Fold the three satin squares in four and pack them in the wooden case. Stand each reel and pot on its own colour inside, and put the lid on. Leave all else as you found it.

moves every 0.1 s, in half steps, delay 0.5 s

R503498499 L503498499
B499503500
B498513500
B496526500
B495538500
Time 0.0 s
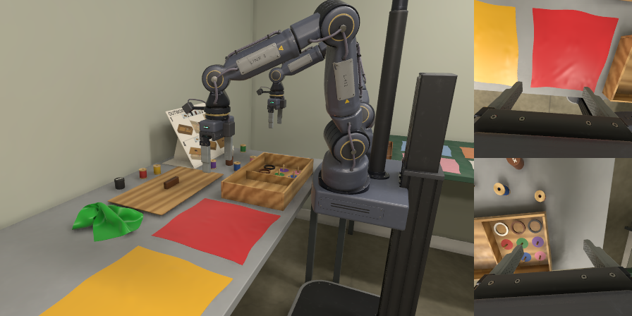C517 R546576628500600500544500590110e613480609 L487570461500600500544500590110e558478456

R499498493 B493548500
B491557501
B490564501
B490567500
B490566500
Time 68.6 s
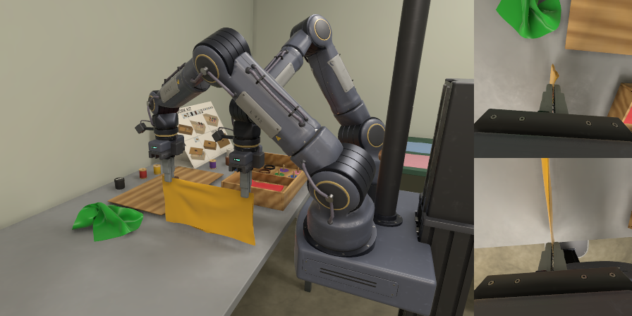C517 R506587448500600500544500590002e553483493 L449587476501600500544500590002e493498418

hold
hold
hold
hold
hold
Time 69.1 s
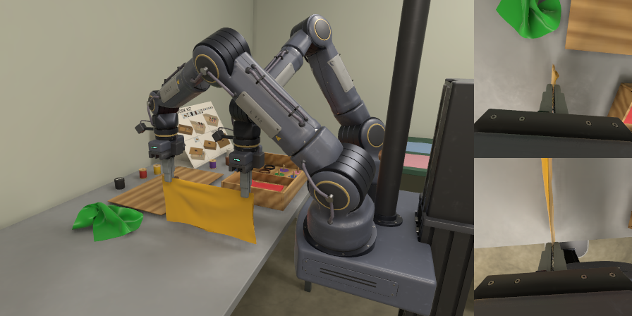C517 R506587448500600500544500590002e553483493 L449587476501600500544500590002e493498418

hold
R503508503 L503508503
R506520507 L506518507
R510530516 L509528513
R514534522 L512532521499500502500
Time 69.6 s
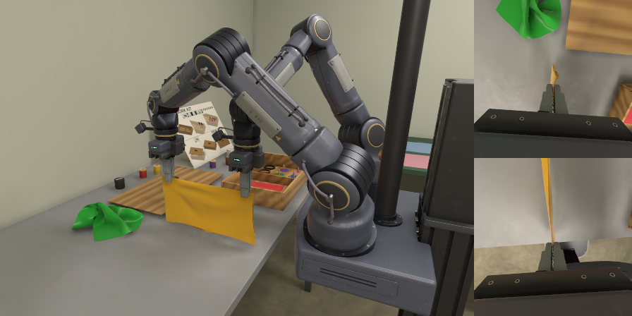C517 R506587448500600500544500590002e553483493 L449587476501600500544500590002e493498418

R516530527 L517528530
R519524535 L519524535
R522518539 L522518539
R523516541 L523516541
R524518544 L524516544
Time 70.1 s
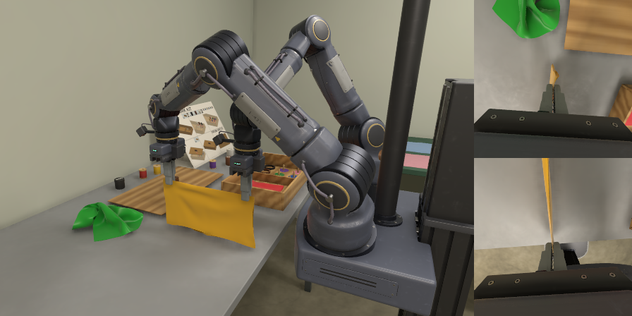C517 R506591450500600500544500590002e552484493 L450591477501600500544500590002e492499419

R523518541 L521518540
R520522538 L520522538
R519526535 L519526535
R518528532 L518528532
R519530531 L519530531
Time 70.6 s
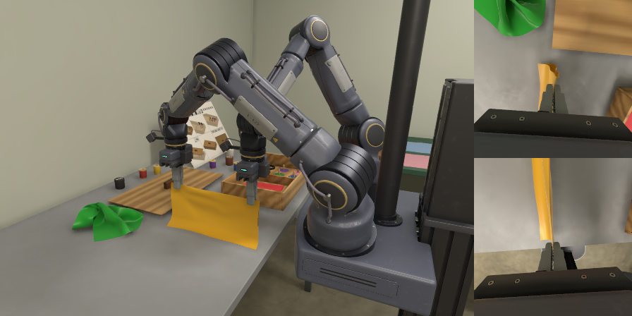C517 R511597458500600500544500590002e553484496 L455597486500600500544500590002e491503427

R519532531 L518532532
R516534532 L516534532
R515534529 L515534529
R518534528 L516534527
R516536527 L516534527
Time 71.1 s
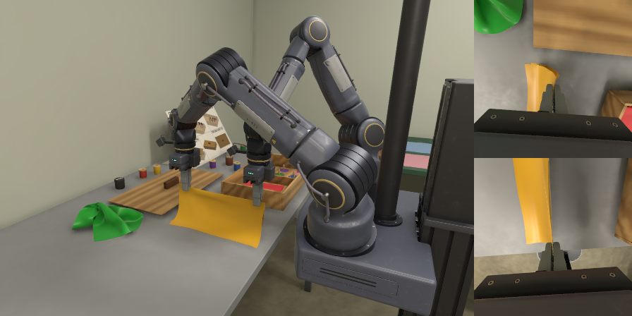C517 R516603468500600500544500590002e553484500 L459603496500600500544500590002e492507435

R516536527 L514536526
R514536526 L514536526
R515536524 L513536524
R513530519 L511530520
R509522513 L509522513
